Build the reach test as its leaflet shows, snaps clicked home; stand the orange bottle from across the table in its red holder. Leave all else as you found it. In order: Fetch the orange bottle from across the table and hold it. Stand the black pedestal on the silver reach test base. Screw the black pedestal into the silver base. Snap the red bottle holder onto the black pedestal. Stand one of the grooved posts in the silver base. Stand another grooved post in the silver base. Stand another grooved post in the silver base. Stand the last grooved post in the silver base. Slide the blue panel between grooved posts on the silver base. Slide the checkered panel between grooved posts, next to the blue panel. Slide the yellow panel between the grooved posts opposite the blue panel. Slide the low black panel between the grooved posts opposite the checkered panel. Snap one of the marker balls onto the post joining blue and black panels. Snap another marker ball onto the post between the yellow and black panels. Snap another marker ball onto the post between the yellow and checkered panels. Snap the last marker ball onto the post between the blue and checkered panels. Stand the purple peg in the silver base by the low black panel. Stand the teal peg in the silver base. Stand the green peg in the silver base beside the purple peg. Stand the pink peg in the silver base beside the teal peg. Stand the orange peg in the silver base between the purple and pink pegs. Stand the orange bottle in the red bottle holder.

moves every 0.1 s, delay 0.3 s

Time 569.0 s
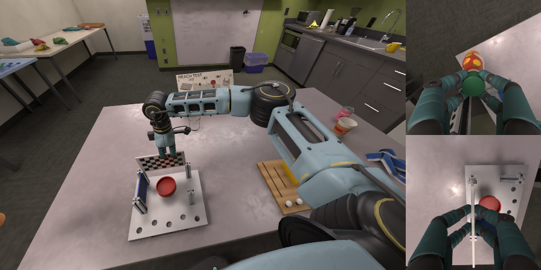C545 R466619335500600499518499402000t519492630i519507631m481507631r481492630e542555324 L346575274500600500528500596016t519516630i519484630m481487630r481512630e378545208

R502513499e496504500 Li506536476m507528483r507471483
R502524499e495509500 Li506536476m507528483r507471483
R502534499e494513500 Li506536476m507528483r507471483
R502541499 Li506536476m507528483r507471483
R502544499 Li506536476m507528483r507471483
R502542499 Li506536475m507528483r507471482
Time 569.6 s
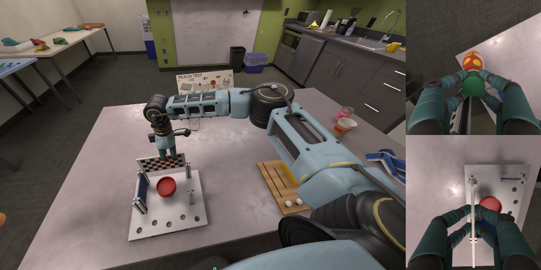C545 R466624335500600498518498402000t519492630i519507631m481507631r481492630e542558324 L347575274500600500528500596016t519516630i519484630m481487630r481512630e378545208

R502537499 Li506536475m507528483r507471482
R502528499 Li506536476m507528483r507471483
R502520499 Li506536476m507528483r507471483
Li506536476m507528483r507471483
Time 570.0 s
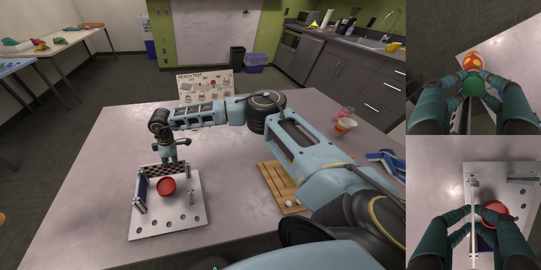C545 R466635335501600498518498402000t519492630i519507631m481507631r481492630e540561324 L347575274500600500528500596016t519516630i519484630m481487630r481512630e378545208

R502505499 Li506536476m507528483r507471483
R502501500 Li506536476m507528483r507471483
Li506536475m507528483r507471482
Li506536475m507528483r507471482
